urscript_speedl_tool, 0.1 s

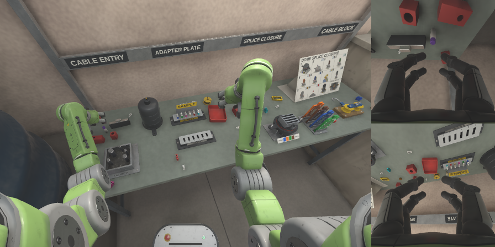R 188 472 480, 0 87 50, -100 0 0, 34, tips 18 -25 146, 18 25 147, -18 25 147, -18 -24 147. L -491 678 548, -13 84 53, -97 1 -25, 28, tips 18 22 147, 18 -22 147, -18 -22 147, -18 22 147. Base. Head 0 52. Camera 1604, 0 79 61, 100 0 0

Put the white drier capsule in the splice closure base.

speedl(in_tool([0.000, 0.000, 0.000, 0.00, 0.00, 0.00]), a=5) # right
rq_move(185) # right
set_thumb([0.000, 0.000, 0.000]) # right
set_index([0.000, 0.000, 0.000]) # right
set_middle([0.000, 0.000, 0.000]) # right
set_ring([0.000, 0.000, 0.000]) # right
speedl(in_tool([0.034, 0.000, 0.144, 0.00, 0.00, 0.00]), a=5) # left
rq_move(197) # left
set_thumb([0.000, 0.000, 0.000]) # left
set_index([0.000, 0.000, 0.000]) # left
set_middle([0.000, 0.000, 0.000]) # left
set_ring([0.000, 0.000, 0.000]) # left
set_base([0.000, 0.000, 0.00])
set_head([0.00, 0.00])
